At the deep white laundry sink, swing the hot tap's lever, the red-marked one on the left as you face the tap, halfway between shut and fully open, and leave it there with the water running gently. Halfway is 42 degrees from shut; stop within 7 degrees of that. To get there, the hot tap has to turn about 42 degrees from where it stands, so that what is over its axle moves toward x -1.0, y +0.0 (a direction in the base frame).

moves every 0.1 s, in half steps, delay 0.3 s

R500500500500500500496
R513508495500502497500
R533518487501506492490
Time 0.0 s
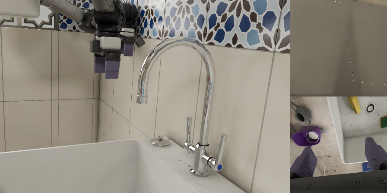C512 R472535464500600500542500409094e457454392 L479527569500600500542500409094e429492633

R557530478502512486500
R575538472500516480487
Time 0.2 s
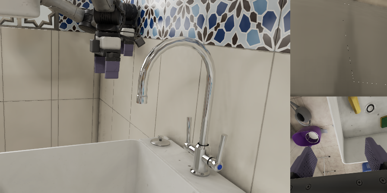C512 R473535464501600500542500409094e457454392 L479527569500600500542500409094e429492633

R585542469500518477500
R588544469501518476492
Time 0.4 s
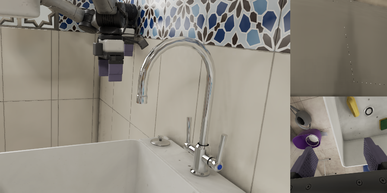C512 R479538462506600500538498408084e457454392 L479527569500600500542500409094e429492633

R586544471502520473500
R583542473501522472492
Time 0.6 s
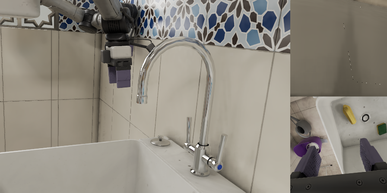C512 R488543458514599500532495405077e456458391 L479527569500600500542500409094e429492633

R577538475501522472500
R574536478501520472493
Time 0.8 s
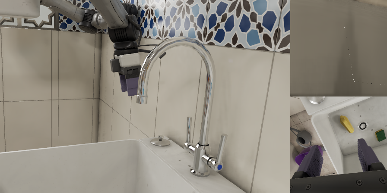C512 R497548455523597499524493403069e455463391 L479527569500600500542500409094e429492633

R571532480502520470500
R569530484502520470492
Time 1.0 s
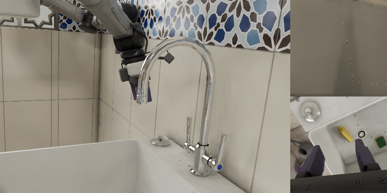C512 R505552452532595497516491402061e454470391 L479527569500600500542500409094e429492633

R564528485502522473500
R561526487502522473496
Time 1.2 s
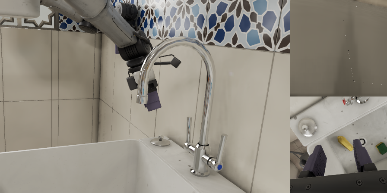C512 R513555450541591495508491401054e452477392 L479527569500600500542500409094e429492633

R557524488501518476500
R554524491501514482500
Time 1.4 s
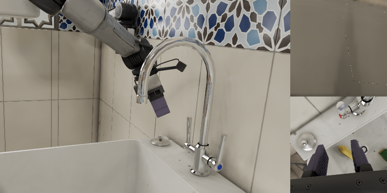C512 R520559448549587492499491400046e451484394 L479527569500600500542500409094e429492633

R549522492500508487500
R545520493
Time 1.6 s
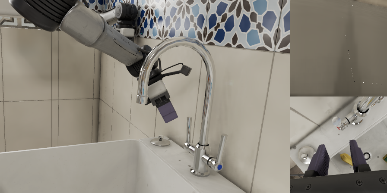C512 R526561447556582489492492401042e450491396 L479527569500600500542500409094e429492633

R536516494
R525512496
